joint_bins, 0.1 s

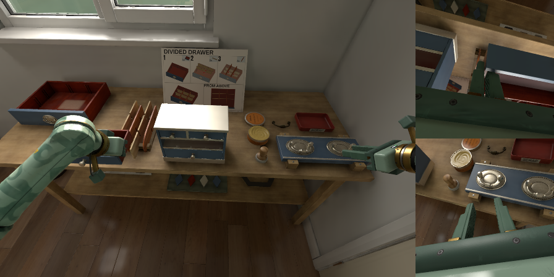R joints 6 55 1 100 -124 61 -40, 510 -415 210, 66 33 -68, 44 -90 0, 32. L joints 24 43 -24 112 64 -99 63, 499 305 175, 47 -1 -88, 0 100 -1, 4. Torso joints 372. Base. Head 3 48. Camera 133 3 667, 67 3 -75, 4 -100 0

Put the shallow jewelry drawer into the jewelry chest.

128 128 128 128 128 128 128 74 128 126 126 131 127 124 133 0 128 128 128 128 128 128
